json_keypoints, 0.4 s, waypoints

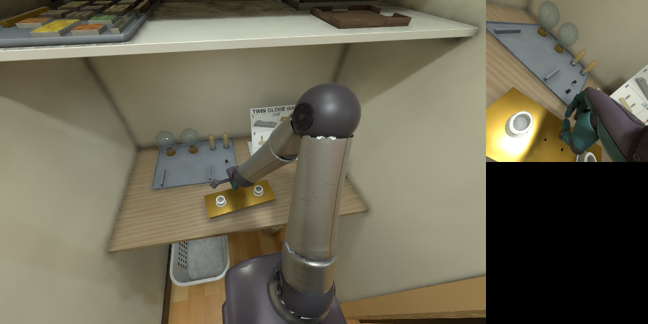R 484 115 928, 1 0 -100, 98 17 1, 0, tips 18 35 107, 19 54 108, 7 44 69, -10 41 61, -21 40 55. Base. Camera 19 142 1613, 65 -10 -75, -15 -99 0
{"arm": {"points": [483.2, 114.6, 1047.8, 474.2, 113.0, 927.7, 493.9, 116.5, 927.9], "thumb": [17.7, 34.6, 106.5], "index": [18.8, 53.8, 108.3], "middle": [6.8, 43.8, 68.9], "ring": [-10.3, 40.9, 60.8], "little": [-21.4, 40.4, 55.2]}, "base": [0.0, 0.0, 0.000]}

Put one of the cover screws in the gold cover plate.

{"arm": {"points": [451.1, 111.6, 1023.9, 441.5, 109.9, 903.9, 461.3, 113.4, 904.0], "thumb": [18.1, 37.7, 105.3], "index": [18.9, 51.0, 106.8], "middle": [6.8, 43.8, 69.3], "ring": [-10.5, 41.1, 60.5], "little": [-20.8, 39.9, 55.6]}}
